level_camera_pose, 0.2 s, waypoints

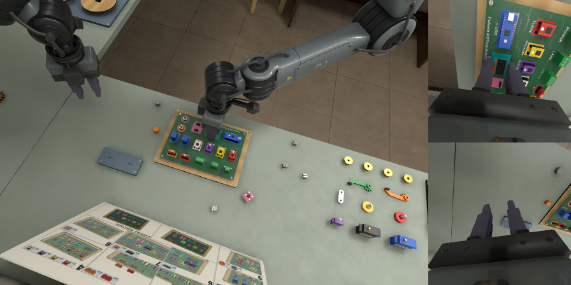R -271 571 418, 0 100 0, 97 0 23, 31. L 52 668 376, 0 100 0, -29 0 -96, 27. Base. Camera 703, 7 89 45, 100 -8 0
R432643355500600500597500523031 L513667344500600500471500404027 B500500500

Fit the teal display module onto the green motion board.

L513667344500600500471500404042
